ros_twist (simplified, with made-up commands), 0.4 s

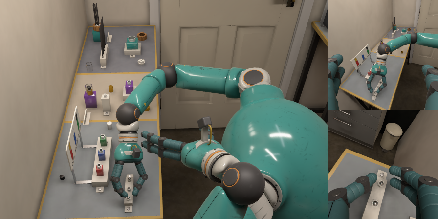R 417 166 56, -20 70 -68, 78 54 32, 20, tips 0 -19 145, 12 18 146, -12 18 146. L 271 204 374, 64 -69 -33, -76 -62 -17, 126, tips 0 75 145, 12 -74 147, -12 -74 147. Base. Camera 164 754 937, 18 -73 -66, -97 -24 0

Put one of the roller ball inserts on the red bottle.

right_twist: {linear: {x: 0.004, y: -0.002, z: -0.045}, angular: {x: 0.00, y: 0.00, z: 0.00}}
right_gripper: {position: 0.020}
right_thumb: {thumb_x: 0.000, thumb_y: 0.000, thumb_z: 0.000}
right_index: {index_x: 0.000, index_y: 0.000, index_z: 0.000}
right_middle: {middle_x: 0.000, middle_y: 0.000, middle_z: 0.000}
left_twist: {linear: {x: 0.000, y: 0.000, z: 0.000}, angular: {x: 0.00, y: 0.00, z: 0.00}}
left_gripper: {position: 0.126}
left_thumb: {thumb_x: 0.000, thumb_y: 0.000, thumb_z: 0.000}
left_index: {index_x: 0.000, index_y: 0.000, index_z: 0.000}
left_middle: {middle_x: 0.000, middle_y: 0.000, middle_z: 0.000}
cmd_vel: {linear: {x: 0.000, y: 0.000}, angular: {z: 0.000}}
